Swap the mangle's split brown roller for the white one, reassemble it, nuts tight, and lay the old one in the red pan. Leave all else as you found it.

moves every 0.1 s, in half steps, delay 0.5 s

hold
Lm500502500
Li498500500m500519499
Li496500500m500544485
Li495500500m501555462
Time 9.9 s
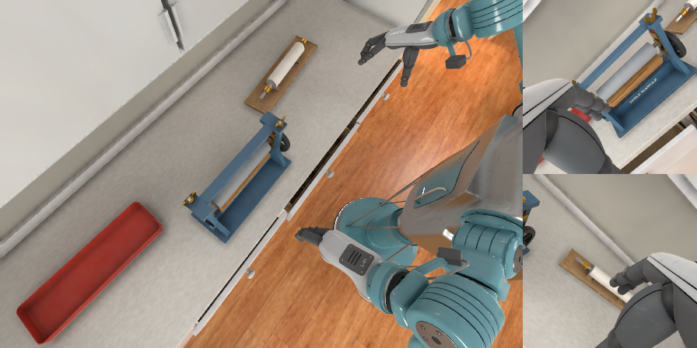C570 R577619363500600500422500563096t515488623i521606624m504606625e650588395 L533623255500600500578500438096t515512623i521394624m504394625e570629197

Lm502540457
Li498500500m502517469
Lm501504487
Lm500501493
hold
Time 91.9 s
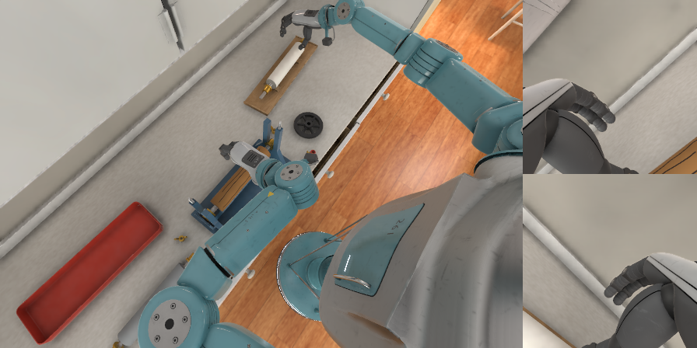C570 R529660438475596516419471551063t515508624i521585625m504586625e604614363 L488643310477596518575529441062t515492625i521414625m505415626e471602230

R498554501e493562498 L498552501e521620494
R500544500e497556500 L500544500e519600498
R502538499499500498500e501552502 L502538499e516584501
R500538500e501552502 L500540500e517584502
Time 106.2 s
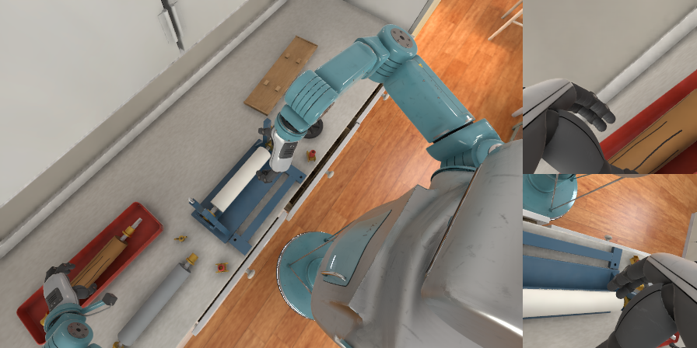C570 R502635315452576543501550413088t515495624i521598626m504598626e572603361 L380677241481596521576528441063t515492624i521415625m504415625e466634177

R535488551482532509500 L534502489499500498500
R537492555482532509500e581508516 L533500487498500497500
R539498556483532508500 L533502490
R540500558483532508500 L533502490
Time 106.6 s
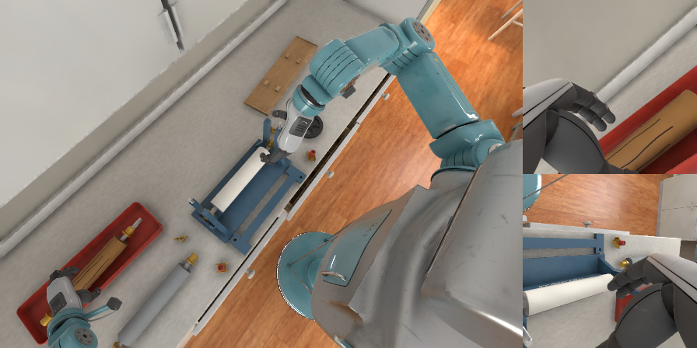C570 R508627323455579542478536409088t515495624i521598626m504598626e584604366 L385675239482596519576526441063t515492624i521415625m504415625e468632171

R540502558483532508500 L534502489499502498500
R537504555483534508500 L531500488498502497500
R537508550482534506500 L531502488
R532514548482534506500 L531502488497500500500
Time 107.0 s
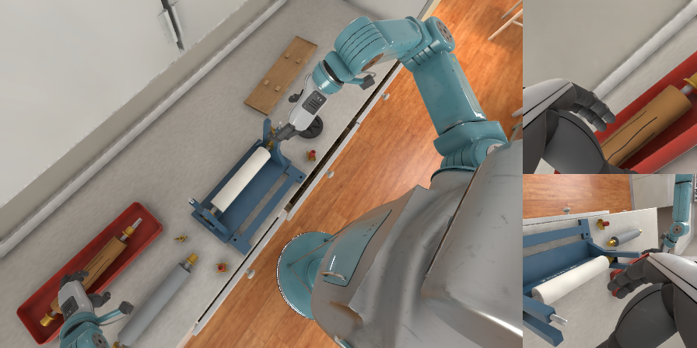C570 R515624334459581541455521413088t515495624i521598626m504598626e599606370 L392676237483597518576525440063t515492624i521415625m504415625e471630164

R531518547484532505500 L534502489497500500500
R528524542484532505500 L534502489498500497500
R525530539484534505500 L531502488
R521536537485534504500 L531502488499500498500
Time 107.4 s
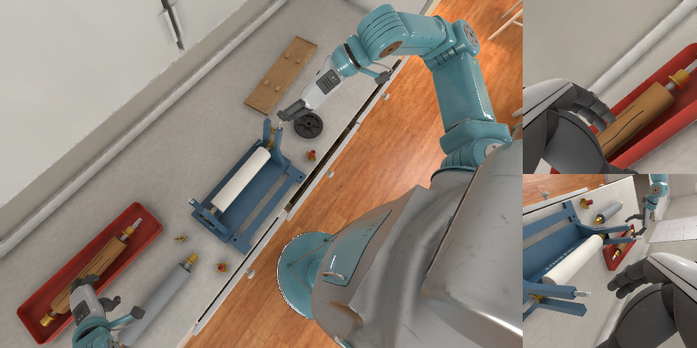C570 R524625345464584540434508425088t515495624i521598626m504598626e615609370 L399676234484597517576523440063t515492624i521415625m504415625e474628158

R519540534486534501500 L533502490497500500500
R516546531484534499500 L534502489496500498500
R515550526483534501500 L533502487
R513556523484534499500 L533502487498500497500
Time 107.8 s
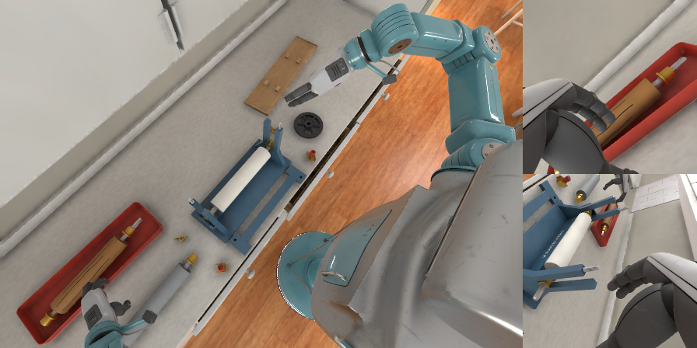C570 R531629355470588537418496442088t515495624i521598626m504598626e628611368 L406676232485598515577521439063t515492624i521415625m504415625e477624154

R509560521486536498500 L531502488
R508564519486536498500 L531502488
R508564519484534499500 L533502490499500498500
R509564518484534499500 L531502491498500497500
